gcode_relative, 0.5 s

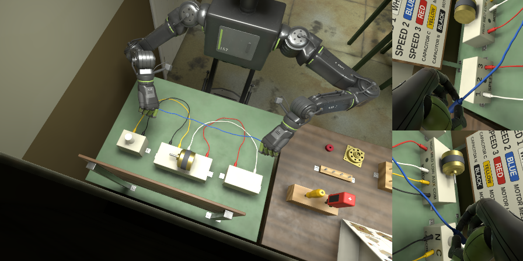R 466 -265 187, 31 -29 -91, 69 72 0, 1, tips 18 34 107, 18 57 108, 7 45 63, -10 43 56, -22 42 51. L 465 263 187, 30 29 -91, -70 71 0, 1, tips 17 -35 106, 18 -57 108, 7 -45 63, -10 -43 56, -22 -42 51. Base. Camera 806 48 1057, -36 -10 -93, -33 95 2

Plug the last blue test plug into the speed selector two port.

T1 G91 G1 X-25.4 Y94.1 Z-54.8 A-1.4 B-1.8 C16.9 S0.0
T1 M100 (thumb) -0.8 -4.3 1.9
T1 M100 (index) -1.1 3.2 2.3
T1 M100 (middle) 0.0 0.1 1.0
T1 M100 (little) 0.7 -1.3 2.3
T2 G91 G1 X-24.6 Y-21.2 Z-54.8 A1.5 B-1.8 C-17.0 S0.0
T2 M100 (thumb) 0.1 3.7 1.8
T2 M100 (index) -0.7 -3.0 1.9
T2 M100 (middle) -0.1 0.0 1.2
T2 M100 (ring) -0.4 0.7 1.0
T2 M100 (little) 0.3 0.6 1.0
